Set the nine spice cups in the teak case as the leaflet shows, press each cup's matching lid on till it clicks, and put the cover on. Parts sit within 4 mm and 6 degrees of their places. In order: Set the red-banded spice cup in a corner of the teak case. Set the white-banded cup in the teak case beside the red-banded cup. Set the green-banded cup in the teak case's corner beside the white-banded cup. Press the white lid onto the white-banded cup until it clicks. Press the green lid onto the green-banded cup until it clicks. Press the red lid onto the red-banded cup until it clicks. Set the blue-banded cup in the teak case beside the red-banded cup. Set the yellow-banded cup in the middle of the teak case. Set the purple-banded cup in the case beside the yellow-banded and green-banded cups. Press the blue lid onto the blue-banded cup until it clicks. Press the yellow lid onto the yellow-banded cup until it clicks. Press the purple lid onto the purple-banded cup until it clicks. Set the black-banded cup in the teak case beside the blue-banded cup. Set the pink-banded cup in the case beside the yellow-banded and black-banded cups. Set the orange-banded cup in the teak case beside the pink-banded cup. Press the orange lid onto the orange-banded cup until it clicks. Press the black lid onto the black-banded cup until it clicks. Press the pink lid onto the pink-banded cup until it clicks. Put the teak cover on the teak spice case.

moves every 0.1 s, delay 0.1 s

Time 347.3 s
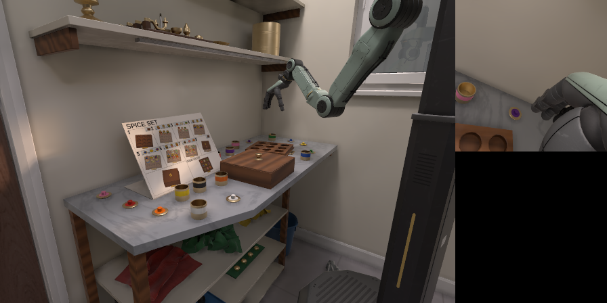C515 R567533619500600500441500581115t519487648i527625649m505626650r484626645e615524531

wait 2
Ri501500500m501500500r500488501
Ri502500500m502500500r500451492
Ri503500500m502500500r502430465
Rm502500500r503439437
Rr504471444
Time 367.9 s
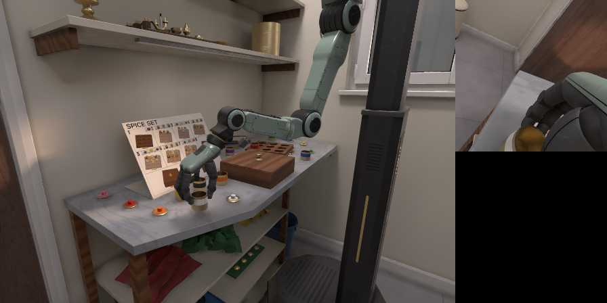C515 R475581423500600500410500457044t520523649i531586650m508587650r487548573e573536485

R512477534500510500500r500501497
R516479547500511499500
R519480553501512499500r500501497
R520482555501512499500
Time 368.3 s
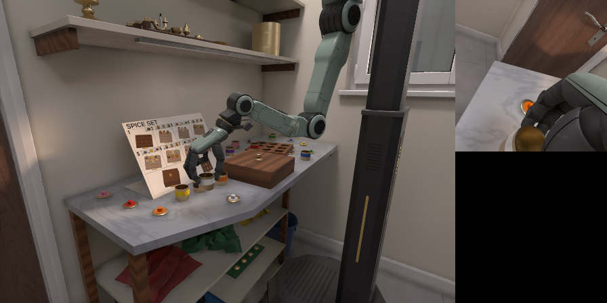C515 R481571439500600499404499471044t520523648i531586650m508587650r487550570e580539491

R520483556501512499500
R519484557501512499500i499495499r500502499
R519486557501512499500
R520487557501512499500
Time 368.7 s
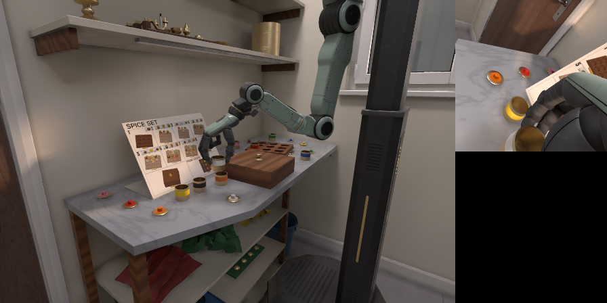C515 R490563464500600499401500489044t520523648i531586650m508587650r487551568e592542499

R520488557501512499500
R520490557501512500500
R520492558502513500500
R520493558502513499500
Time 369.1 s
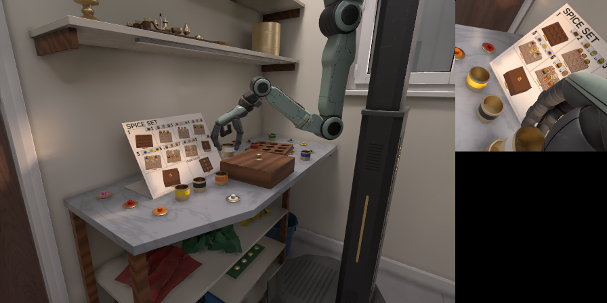C515 R499558489499600499400499507044t520523648i531586650m508587650r487552567e603543504

R520494558501513499500
R520496558501514499500
R520498558501514499500
R520499558501514499500
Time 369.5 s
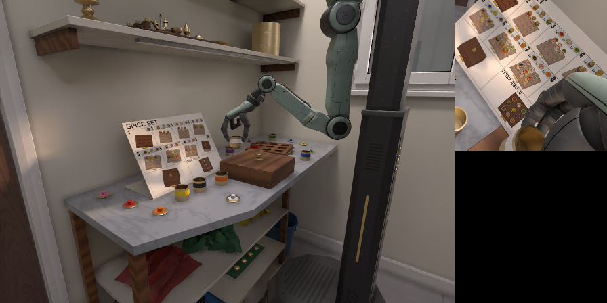C515 R508556514500600499404500528044t520523648i531586650m508587650r487552567e611543503

R520500557502513500500
R520501556502513500500
R519502556502513499500
R519502556501513499500
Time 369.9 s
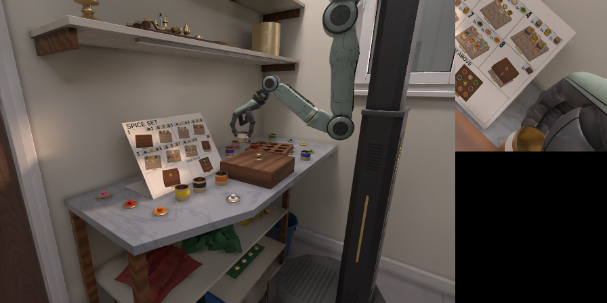C515 R518556539500600499411500546044t520523648i531586650m508587650r487552567e615542500

R520503558501514499500
R520503559502514500500
R520504559502513500500
R520504559501513499500
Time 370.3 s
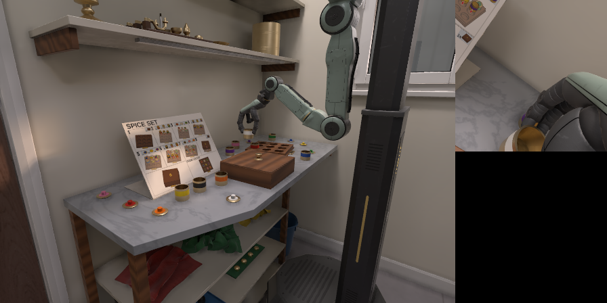C515 R526557564499600499422500563044t520523648i531586650m508587650r487552567e610543499

R520505559501513499500
R520505559502512499500
R520506559502512499500
R520507559501513499500
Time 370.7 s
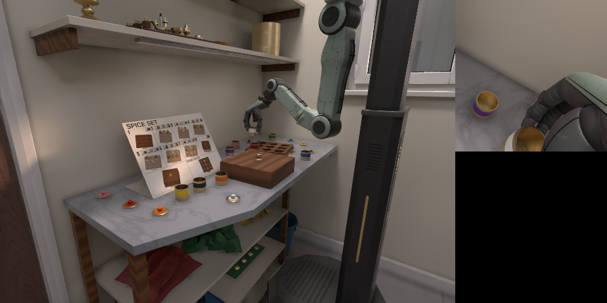C515 R536559589500600499435501576044t520523648i531586650m508587650r487552567e602543506

R520509558501513500500
R520511556501513500500
R518514552502514499500
R515517542502513499500
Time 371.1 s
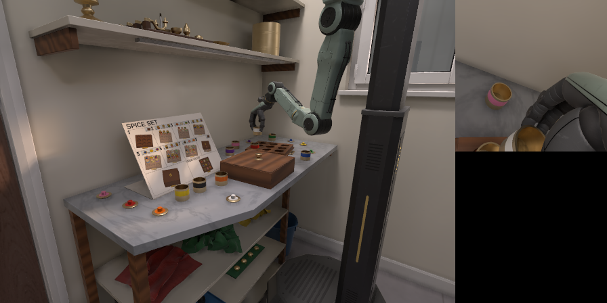C515 R545564613500600498451501587044t520523648i531586650m508587650r487552567e597542518

R509519527501511500500
R505515514501507500500
R502507505502503499500
R500501501
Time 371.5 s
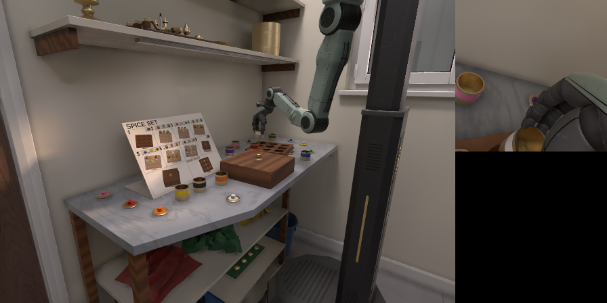C515 R548570624500600499464501593044t520523648i531586650m508587650r487552567e596541523

hold
hold
R499509500501500499500
R498519500502500498500
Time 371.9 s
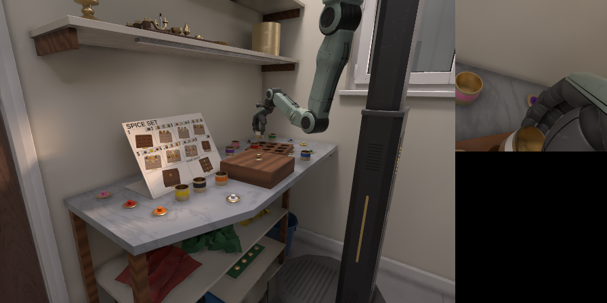C515 R548571624501600500464500593044t520523648i531586650m508587650r487552567e596541523

R498523500502500499500
R499523500
R500520500
R500516500
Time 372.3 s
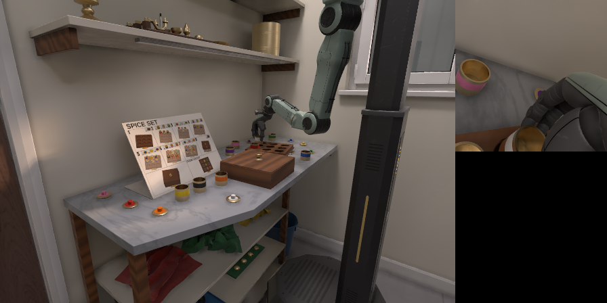C515 R548581624502600502464499593044t520523648i531586650m508587650r487552567e597541520

R500512500
R500511500
R500509500
R500508499
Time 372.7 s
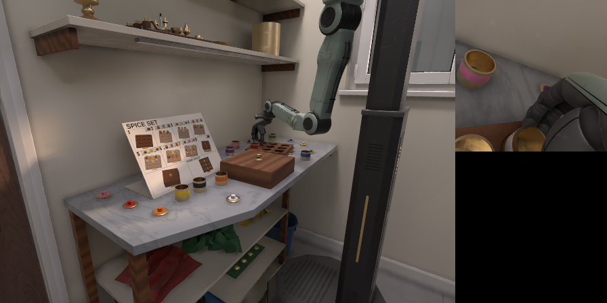C515 R548587624502600502464499593044t520523648i531586650m508587650r487552567e597541519

hold
hold
R500502500498500501500t501509499i499496499m500495498
R500501500497500502500t500503500i500499500m500498500
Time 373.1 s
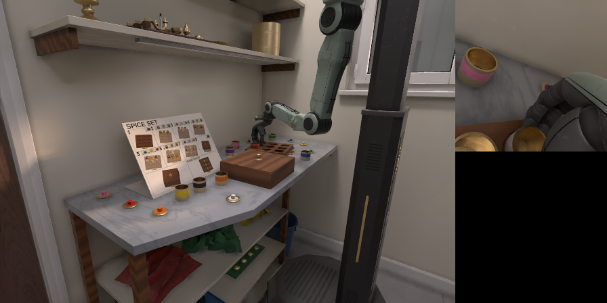C515 R548587624502600502464499593044t519523648i531586650m508587650r487552567e597542519

R500500500t500499500i500501500m500501500
R500497500
R500488500t500499500i500501500m500501500
R501479502i500501500m500501500
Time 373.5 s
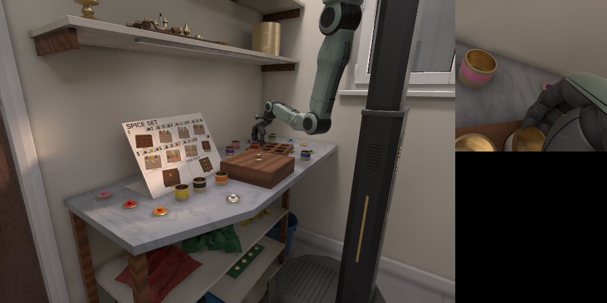C515 R548586624500600500464500593048t519521649i531587650m508588650r487552567e597541520

R505479509500502500500t500497500i500503500m500503500
R510484519500503500500t500494500i500508500m500508500r500498503
R516489533500504500500t500491500i500511500m500510500r500497507
R522491545500505500500t500491500i500511500m500510500r500497508
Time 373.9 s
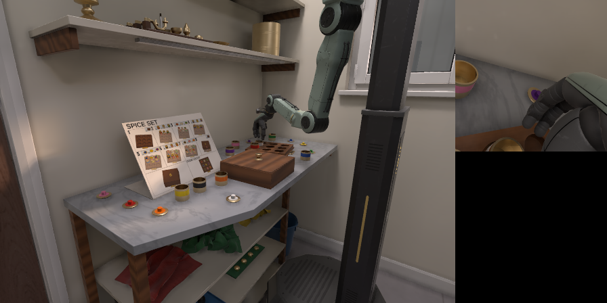C515 R551578630500600500467500594057t519517649i531592650m508594650r487551569e596541524

R525493551500505500500t500495500r500498508
R527495553500506500500r500499505
R528497553500506500500r500500504
R528498553501506500500
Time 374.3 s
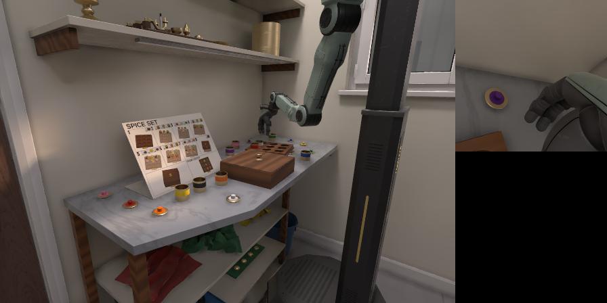C515 R562576652499600499475501597072t519511649i531601650m508601650r487548578e595536540

R527499553501506499500
R526499552501506499500
R525500549502506500500
R523502544502505500500
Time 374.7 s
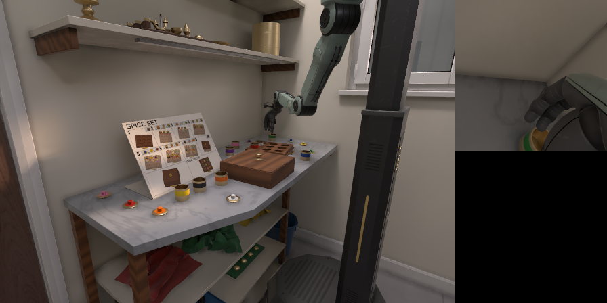C515 R574576675500600499484501599072t519511649i531601650m508601650r487549580e596526560

R517506533501504500500
R510510521501503499500
R504508509502502499500
R500503502
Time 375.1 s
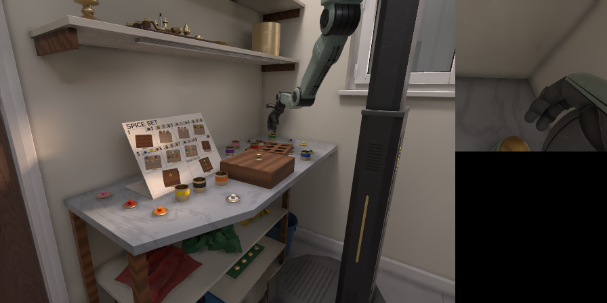C515 R581579688500600499489501599072t519511649i531601650m508601650r487549580e597515573

hold
R500500499500500500500
hold
R500502500t500502500i500498500m500498500
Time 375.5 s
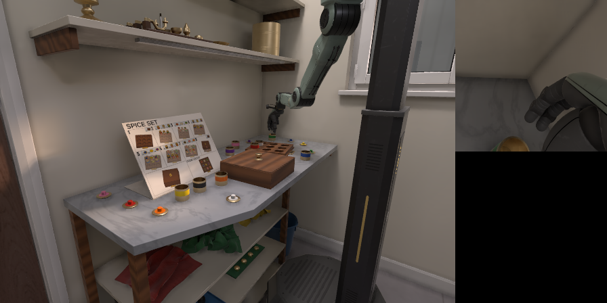C515 R581579688500600500489500599072t519511649i531601650m508601650r487549580e597515573

R499509499t500505500i500495500m500495500
R498516497t500509500i500491500m500491500
R499519497t500511500i500490500m500490499
R500518498t500511500i500489500m500489499
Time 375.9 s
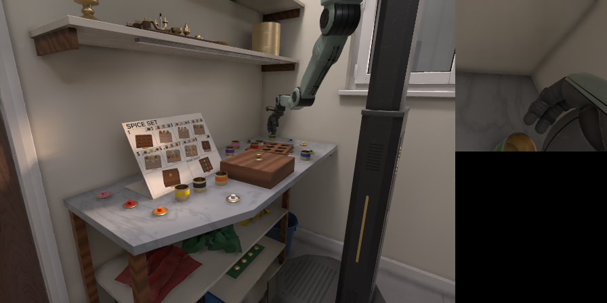C515 R581584687500600500489500599059t519517649i531595650m508595650r487549580e597515573

R500514500t500510500i500495500m500495500
R500510500t500502500i500495500m500496500
R500506500i499499500m501500500
Rt501504499i499497499m500497499r500500498
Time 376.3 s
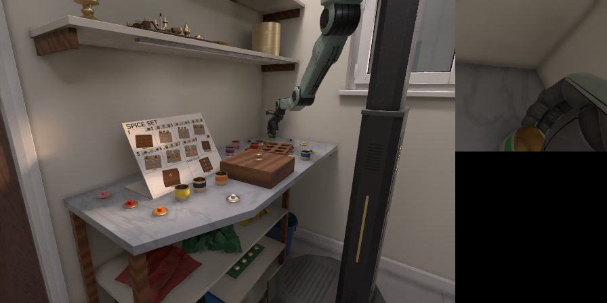C515 R581589687500600500489500599046t519523649i531588650m508588650r487549580e597515574

Rt501510498i499496499m500496498r500500496
R500499499
R500490499t501511498i499494499m500494499r500500496
R499479500r500500497
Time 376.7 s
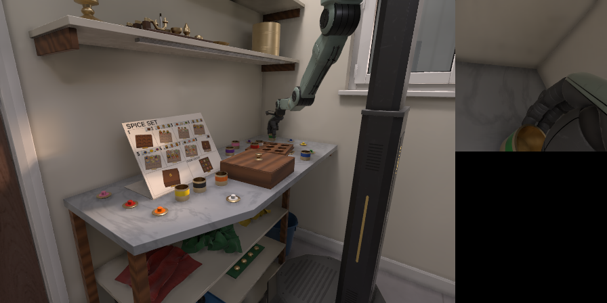C515 R581589687500600500489500599045t519524648i531588650m508588649r487549576e597515574

R497473496r500500497
R495473489500499500500r500501497
R490474481500498500500
R486474473499498500500r500501497
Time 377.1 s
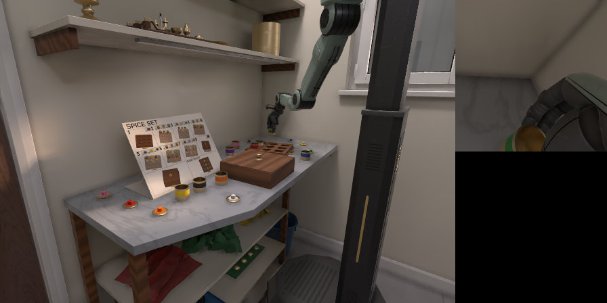C515 R579578684500600500488500599044t520524648i531587650m508587650r487549572e597518570

R482476467499497500500
R478480459499496500500r500501497
R475486451499496500500
R473493448499496500500
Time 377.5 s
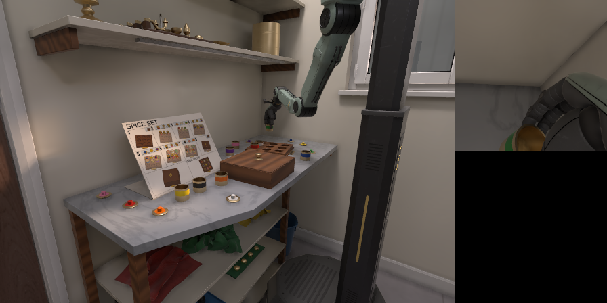C515 R571568668500600501484499599044t520524648i531587650m508587650r487550569e595527558

R473499448499496500500r500501499
R474502452499497500500
R478504460498497500500
R485509473498497500500
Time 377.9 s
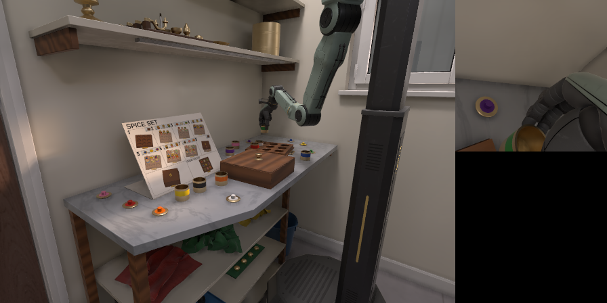C515 R559567647500600501479499598044t520524648i531587650m508587650r487552568e594536541

R492511485499498500500
R497508493
hold
R500500500
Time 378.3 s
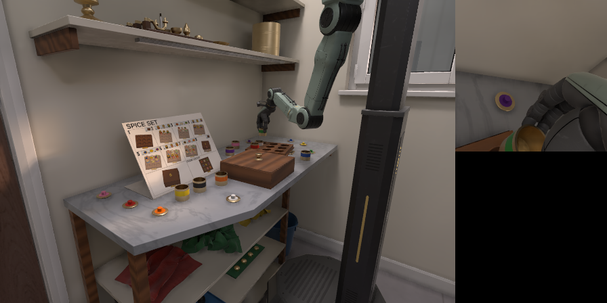C515 R556571641500600500477500597044t520524648i531587650m508587650r487552568e594538534

hold
R500503500
R500512500
R500520500
R500523499
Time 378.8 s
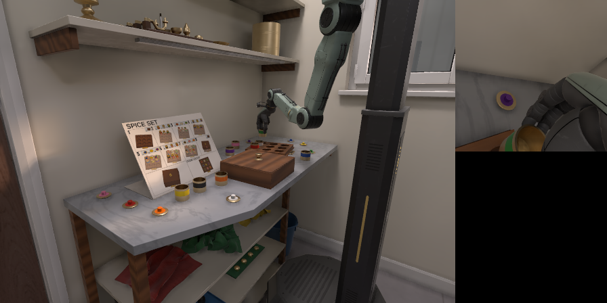C515 R556573641500600500477500597044t520524648i531587650m508587650r487552568e594538534

R500522499
R500518500
R500514500
R500512500t499510499i500494500
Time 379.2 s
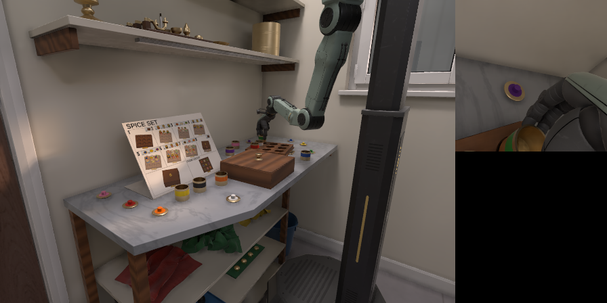C515 R556582641500600500477500597044t520524648i531587650m508587650r487552568e595538532

R500510500
R500509499
R500507500
hold
